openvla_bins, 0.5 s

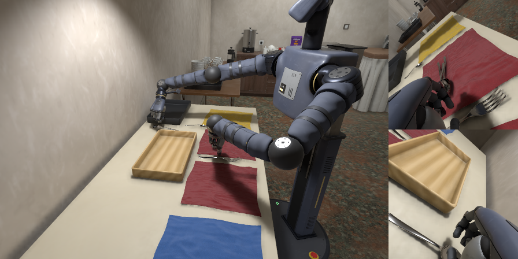R -197 -45 1363, 0 90 44, -23 43 -88, 8, tips 17 30 106, 18 64 108, 6 43 74, -10 40 66, -22 39 59. L 119 103 1068, 1 88 47, -18 46 -87, 8, tips 18 -30 106, 18 -63 108, 6 -43 74, -10 -40 66, -22 -39 60. Base. Camera 1409, -1 -90 -44

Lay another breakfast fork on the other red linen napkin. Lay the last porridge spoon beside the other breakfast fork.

128 129 128 128 128 128 22 128 128 128 128 128 128 128 128 128 128 128 128 128 128 128 128 130 128 128 128 128 21 128 128 128 128 128 128 128 128 128 128 128 128 128 128 128 128 128 128
